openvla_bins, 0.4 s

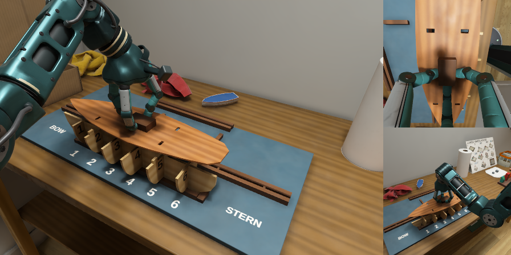R -123 -21 590, 2 84 54, -87 28 -40, 29, tips 0 -26 151, 22 13 151, -16 9 149. Camera 452, 3 -82 -56

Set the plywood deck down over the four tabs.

120 141 121 128 128 128 26 128 128 128 128 127 127 128 128 128
